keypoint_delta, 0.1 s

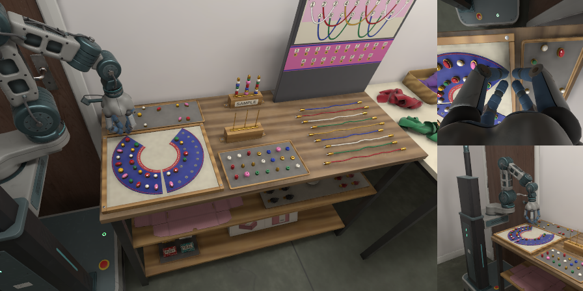R -303 727 724, 1 100 0, 54 -1 84, 18, tips 0 -18 157, 19 0 157, 0 19 157, -19 0 158. Base. Camera 787, 5 74 67, 100 -7 0

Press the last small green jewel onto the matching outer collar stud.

R471509533497499501499499500t500500500i500500500m500500500r500500500 B500500500
